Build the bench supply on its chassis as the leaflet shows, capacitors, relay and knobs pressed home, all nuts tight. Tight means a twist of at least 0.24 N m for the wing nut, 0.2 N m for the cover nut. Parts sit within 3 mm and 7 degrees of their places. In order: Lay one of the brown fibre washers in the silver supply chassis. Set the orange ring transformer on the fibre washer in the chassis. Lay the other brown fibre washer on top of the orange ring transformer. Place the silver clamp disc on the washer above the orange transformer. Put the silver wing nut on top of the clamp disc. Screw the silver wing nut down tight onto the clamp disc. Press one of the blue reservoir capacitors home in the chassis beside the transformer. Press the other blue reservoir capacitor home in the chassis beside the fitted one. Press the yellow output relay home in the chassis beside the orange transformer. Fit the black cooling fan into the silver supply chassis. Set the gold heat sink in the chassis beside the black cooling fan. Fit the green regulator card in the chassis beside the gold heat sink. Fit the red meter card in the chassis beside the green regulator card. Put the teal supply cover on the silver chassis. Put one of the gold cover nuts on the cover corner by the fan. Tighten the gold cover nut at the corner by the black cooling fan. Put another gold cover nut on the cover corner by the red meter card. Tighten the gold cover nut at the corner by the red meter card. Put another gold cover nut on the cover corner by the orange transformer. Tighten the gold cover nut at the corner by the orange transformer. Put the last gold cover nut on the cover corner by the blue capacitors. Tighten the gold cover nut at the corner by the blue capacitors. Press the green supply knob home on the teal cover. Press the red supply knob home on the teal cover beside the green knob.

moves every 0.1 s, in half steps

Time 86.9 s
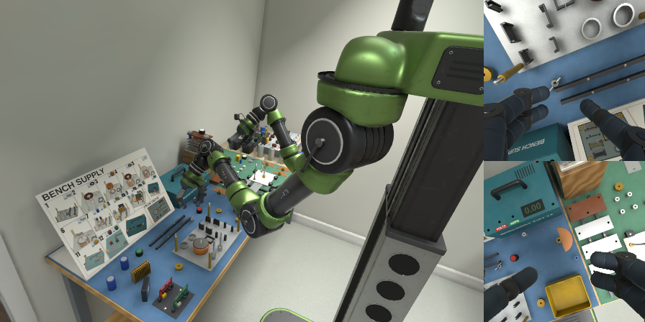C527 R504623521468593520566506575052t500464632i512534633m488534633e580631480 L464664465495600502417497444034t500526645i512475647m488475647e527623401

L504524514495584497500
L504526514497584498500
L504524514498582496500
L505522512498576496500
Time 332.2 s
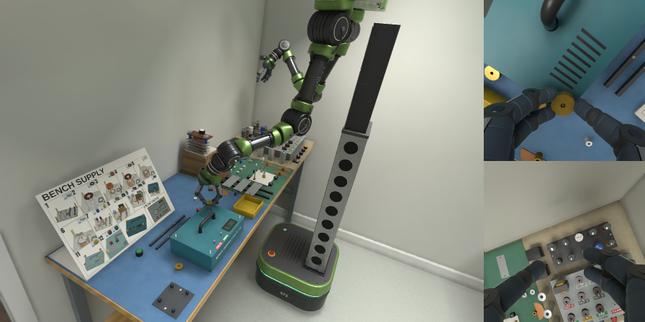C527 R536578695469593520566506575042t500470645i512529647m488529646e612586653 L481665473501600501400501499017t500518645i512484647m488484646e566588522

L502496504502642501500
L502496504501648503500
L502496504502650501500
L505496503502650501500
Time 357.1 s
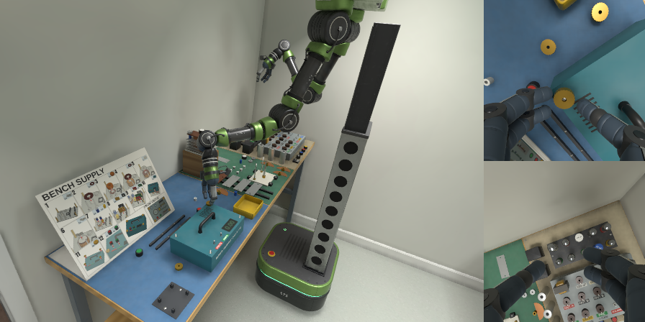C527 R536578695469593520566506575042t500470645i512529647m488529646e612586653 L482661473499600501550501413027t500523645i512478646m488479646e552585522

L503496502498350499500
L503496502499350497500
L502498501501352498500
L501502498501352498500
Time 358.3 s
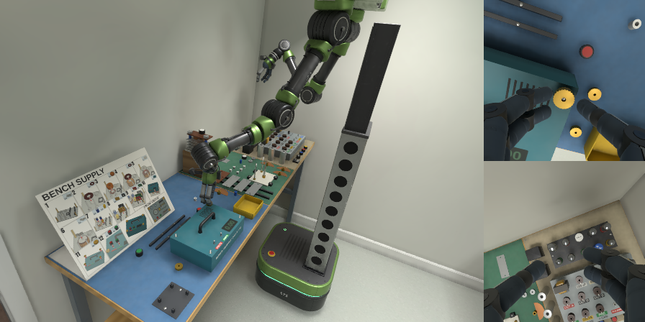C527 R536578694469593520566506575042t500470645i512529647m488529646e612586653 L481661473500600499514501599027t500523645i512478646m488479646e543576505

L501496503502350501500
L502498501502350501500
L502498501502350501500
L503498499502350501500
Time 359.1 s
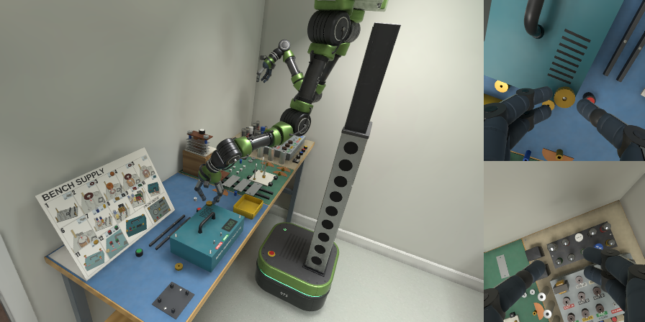C527 R536578695469593520566506575042t500470645i512529647m488529646e612586653 L481661473502600501401502515027t500523645i512478646m488479646e565588521

L500500500498400503500
L500508500498436503500
L500518500
L502522501
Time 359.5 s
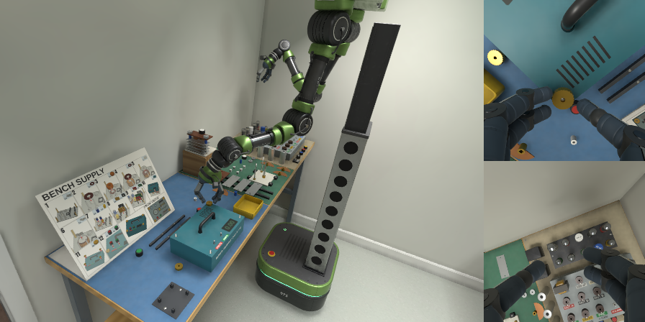C527 R536578695469593520566506575042t500470645i512529647m488529646e612586653 L481663473500600500404500471027t500523645i512478646m488479646e568589525

L502520501
hold
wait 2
L503500499
hold
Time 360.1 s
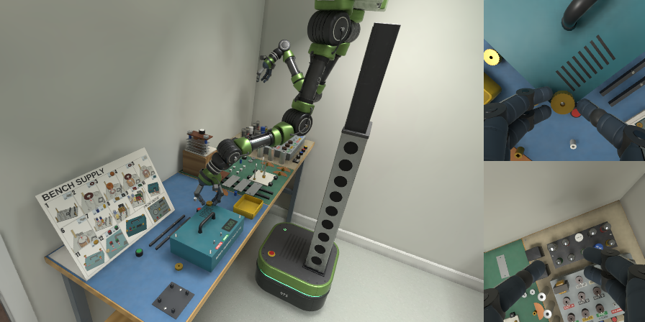C527 R536578695469593520566506575042t500470645i512529647m488529646e612586653 L481665473500600500405500470027t500523645i512478646m488479646e568589525

hold
Lt500496500i500504500m500504500
hold
Lt500496500i500504500m500504500
Lt500496500i500504500m500504500
Lt500501500i500504500m500504500
Lt500499500i500499500m500501500
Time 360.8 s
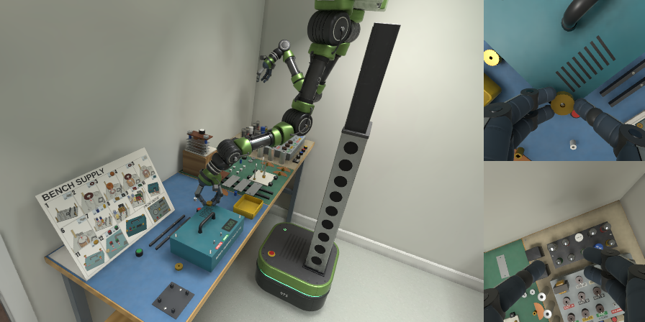C527 R536578695469593520566506575042t500470645i512529647m488529646e612586653 L481665473500600500405500470020t500520646i512483647m488483647e568589525

Lt500495498i500502499m500503499
Lt500490497i500505498m500505498
Lt500489496i500508497m500508497
hold
Lm500508497
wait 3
L502498501500512500500
L502496501500534500500
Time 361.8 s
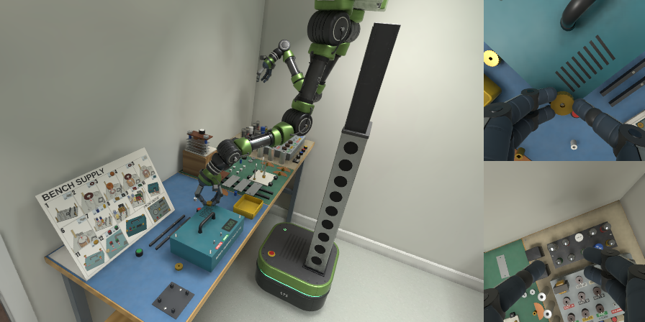C527 R536578695469593520566506575042t500470645i512529647m488529646e612586653 L481665473500600500404500473017t500517645i512483646m488483646e568589525

L502496501500568500500
L501496503500600500500
L501498503500624500500
L502496504502640501500
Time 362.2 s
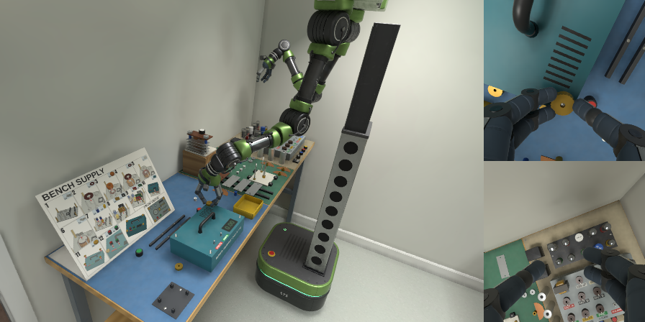C527 R536578695469593520566506575042t500470645i512529647m488529646e612586653 L481665473501600499403502526017t500518645i512483646m488484646e564588521

L502496504502648501500
L502496504503650502500
L503496502503650502500
L505496503503650502500
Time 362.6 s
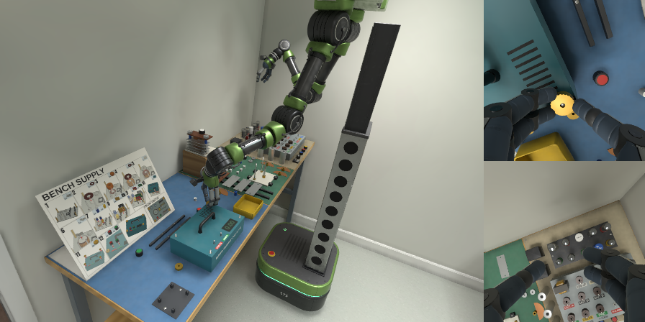C527 R536578694469593520566506575042t500470645i512529647m488529646e612586653 L481665473500600499453501588017t500518645i512483646m488484646e554583511

L505496503502650501500
L506496501503650499500
L506496501501650498500
L506496501501650498500
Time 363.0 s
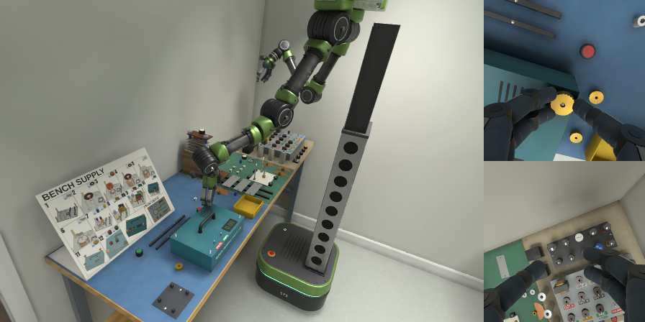C527 R536578694469593520566506575042t500470645i512529647m488529646e612586653 L482665473500600499534501594017t500518645i512483646m488484646e542576504

L506496501501650498500
L505496498501650498500
L505496498501650498500
L505496498501650498500
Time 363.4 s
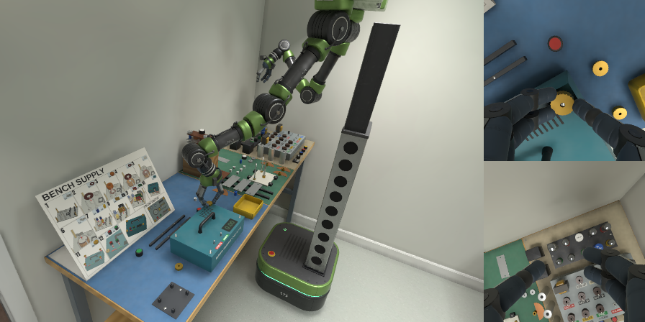C527 R536578694469593520566506575042t500470645i512529647m488529646e612586653 L482665473499600500588501547017t500518645i512483646m488484646e534571505

L504496498501650498500
L504498498498650499500
L504498498498650499500
L502498497498650499500
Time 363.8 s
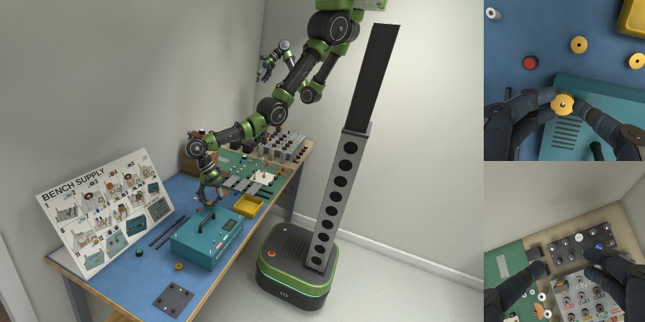C527 R536578694469593520566506575042t500470645i512529647m488529646e612586653 L482665472499600501594501467017t500517645i512483646m488484646e538576513

L502498497498650499500
L501498498498650499500
L502498501497640501500
L502498501497618501500i500510497
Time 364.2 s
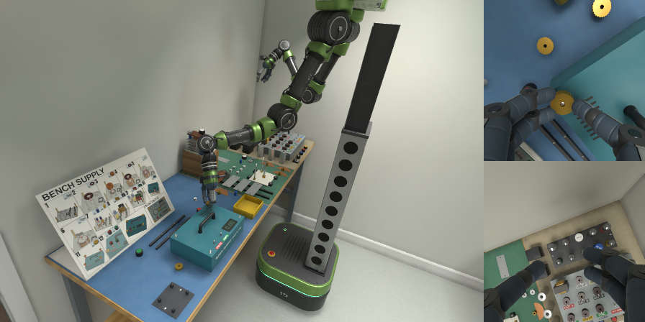C527 R536578695469593520566506575042t500470645i512529647m488529646e612586653 L481665472500600501532501405016t500517644i512482646m488485646e550584521

L503498502497586501500
L503498502497550501500
hold
L502498501500508500500
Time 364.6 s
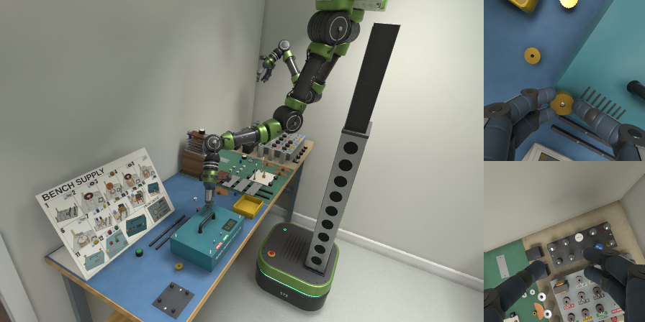C527 R536578695469593520566506575042t500470645i512529647m488529646e612586653 L481665472500600500503500400016t500517644i512483646m488485646e557587524

hold
hold
L504498500t500493498i500507498m500505499
Lt500497499i500503499m500502499
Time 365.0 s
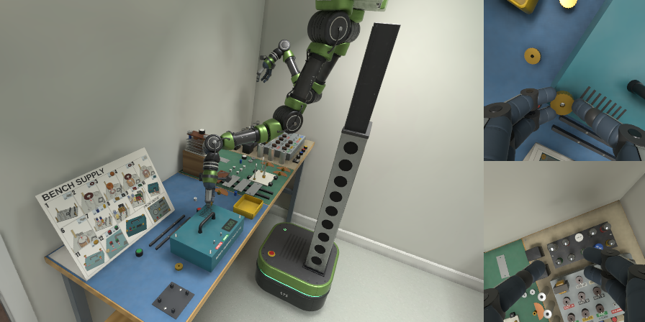C527 R536578695469593520566506575042t500470645i512529647m488529646e612586653 L481665472500600500502500400016t500517645i512483646m488485646e557586523

Lt500501500i500499500m500499500
Lt500502500i500498500m500498500
Lt500503500i500497500m500497500
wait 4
L502492501503500502500
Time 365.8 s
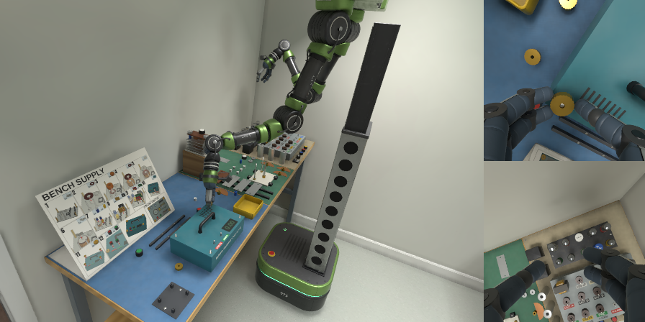C527 R536578695469593520566506575042t500470645i512529647m488529646e612586653 L482665472500600500502500400023t500520645i512479646m488481646e557587524

L503486499506498501500
L503480499508484502500t500501500m500498500
L505478498504466500500t500502500
L504482500502438501500i500499500m500498500
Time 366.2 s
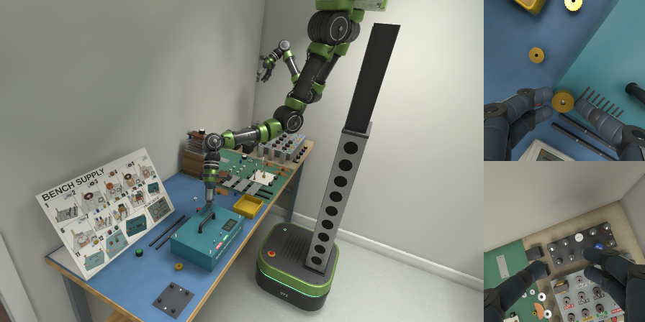C527 R536578695469593520566506575042t500470645i512529647m488529646e612586653 L482663472500600503509503400025t500521645i512479646m488480646e557586523

L504488500500414500500
L502494501500398500500
L502496501501392498500t500501501m500499501
L503498502501404498500
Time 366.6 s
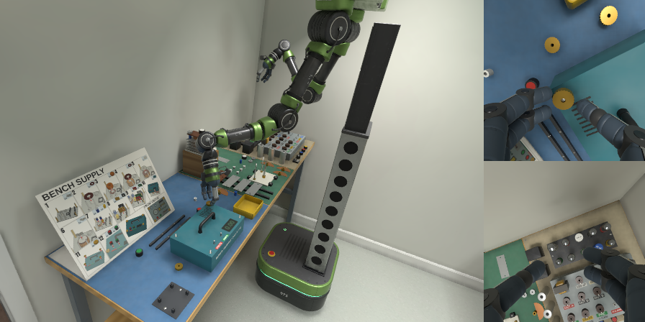C527 R536578695469593520566506575042t500470645i512529647m488529646e612586653 L482662472497600503557504418027t500523645i512478646m488479646e550583520

L504498500501422498500
L504506500500450500500
L503516499500474500500
L503520502
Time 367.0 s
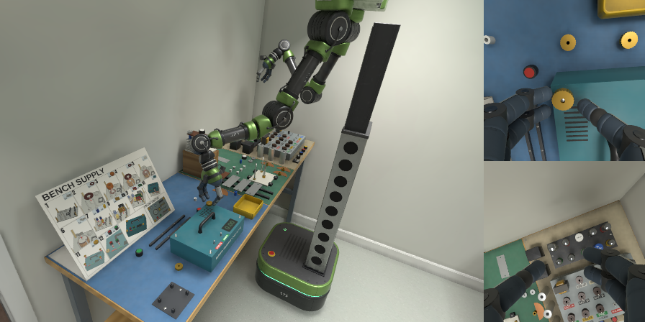C527 R536578694469593520566506575042t500470645i512529647m488529646e612586653 L482663472497600502581504442028t500523646i512478646m488478647e544581517

L502518501
L502512501
L502506501500500500500
hold
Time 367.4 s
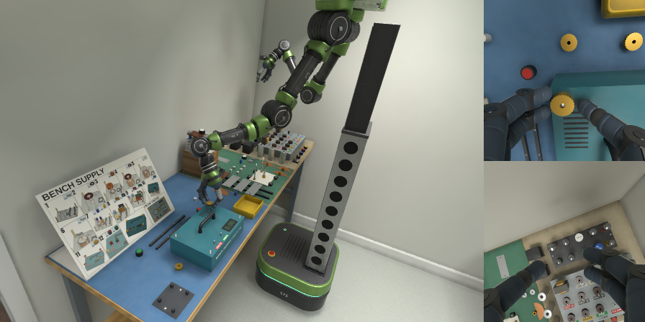C527 R536578695469593520566506575042t500470645i512529647m488529646e612586653 L482665472497600502582503443028t500523646i512478646m488478647e543580516

hold
hold
Lt500495500i500504500m500506500
L502502501
Lt500495500i500504501m500506500
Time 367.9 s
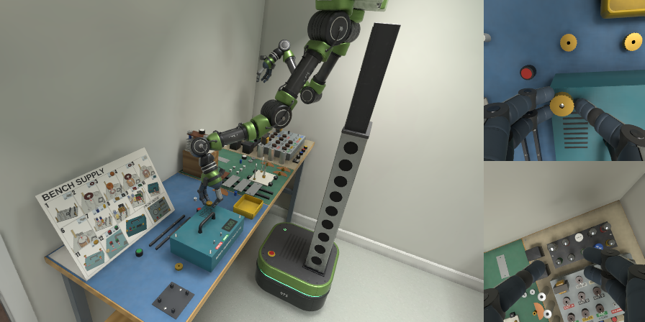C527 R536578695469593520566506575042t500470645i512529647m488529646e612586653 L482665472498600502582503443021t500520646i512481646m488482647e543580516

Lt500495500i500504500m500501499
Lt500495500i500505500m500501499
Lt500494498i500505498m500507498
Lt500481490i500516493m500519493
Lt500469482i500526488m500528488
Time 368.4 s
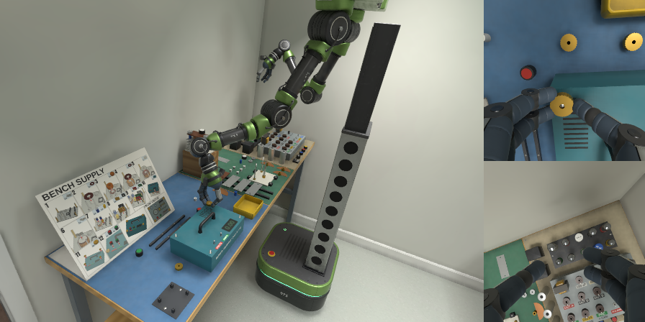C527 R536578695469593520566506575042t500470645i512529647m488529646e612586653 L482665472498600502582503443016t500516645i512484646m488484647e542580516

Lt500466479i500528486m500530485
Lt500467480
Lt500468481
Li500526488
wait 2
L502498501500508500500
